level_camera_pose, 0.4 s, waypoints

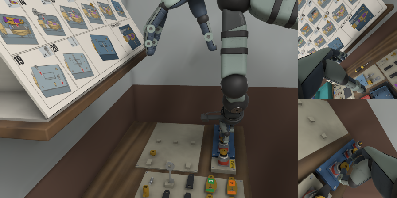R 220 468 843, 0 100 0, 12 0 99, 9, tips 15 24 90, 15 54 92, 5 38 53, -9 36 47. L 48 86 478, 0 100 0, 100 0 -9, 81, tips 13 10 103, 18 -89 104, 3 -89 105, -11 -90 102. Base. Camera 1320, -2 34 94, 100 6 0
R555617461500600500512500599009t500500500i500500500m500500500r500500500 L512522369500600500600500491081t500500500i500500500m500500500r500500500 B500500500

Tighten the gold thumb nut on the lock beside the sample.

R555617460500600500584500554000t501507497i501492497m500499501r500500501
